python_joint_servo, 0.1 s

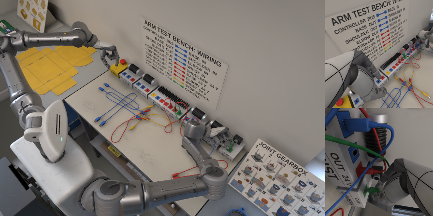R joints 69 50 -95 95 17 -95 63, 729 -359 885, 4 -83 -56, 99 -5 13, 3, tips 16 37 134, 17 64 135, 7 49 68, -11 46 60. L joints 108 99 -98 120 117 -45 21, 563 329 1123, -13 -32 -94, -93 37 0, 13, tips 15 -30 134, 17 -71 135, 7 -47 80, -11 -44 71. Torso joints 681. Base. Camera 10 -551 2058, 44 42 -79, 69 -73 0
right.servo_j([1.206, 0.867, -1.651, 1.650, 0.300, -1.664, 1.105])
right.gripper.move(0.003)
right.move_thumb(0.016, 0.037, 0.134)
right.move_index(0.017, 0.064, 0.135)
right.move_middle(0.007, 0.049, 0.068)
right.move_ring(-0.011, 0.046, 0.060)
left.servo_j([1.879, 1.728, -1.702, 2.095, 2.047, -0.792, 0.363])
left.gripper.move(0.013)
left.move_thumb(0.015, -0.030, 0.134)
left.move_index(0.017, -0.071, 0.135)
left.move_middle(0.007, -0.047, 0.080)
left.move_ring(-0.011, -0.044, 0.071)
torso.move(0.681)
base.move(0.000, 0.000, 0.000)

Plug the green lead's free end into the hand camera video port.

right.servo_j([1.201, 0.861, -1.653, 1.640, 0.295, -1.659, 1.108])
right.gripper.move(0.000)
right.move_thumb(0.017, 0.053, 0.128)
right.move_index(0.020, 0.046, 0.129)
right.move_middle(0.007, 0.049, 0.067)
right.move_ring(-0.011, 0.047, 0.059)
left.servo_j([1.879, 1.727, -1.703, 2.095, 2.047, -0.792, 0.363])
left.move_thumb(0.016, -0.030, 0.134)
left.move_index(0.016, -0.070, 0.135)
